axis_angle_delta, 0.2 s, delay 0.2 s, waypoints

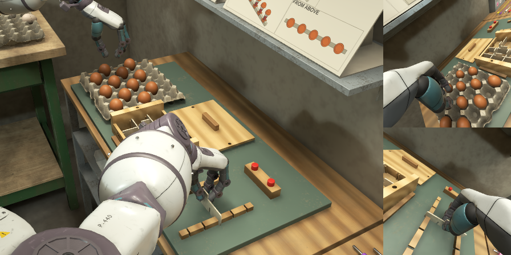R 725 -320 63, 1 0 -100, 100 -9 1, 0, tips 22 48 154, 30 67 155, 6 68 155. L 781 292 174, 0 0 -100, -89 46 0, 19, tips 21 -39 153, 29 -78 155, 5 -78 154. Base. Camera 258 -919 801, 47 66 -58, 83 -56 2

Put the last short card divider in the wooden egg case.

right position: 0.0 0.1 4.2; rotation: -0.59 0.44 0.68 0.7; thumb: 0.2 1.8 -0.7; index: -0.1 -1.0 -0.5; middle: 0.0 -0.7 -0.3
left position: 0.0 0.0 0.0; gripper: 1.9; thumb: 0.0 0.0 0.0; index: 0.0 -0.1 0.0; middle: 0.0 0.0 0.0
base: 0.0 0.0 0.0
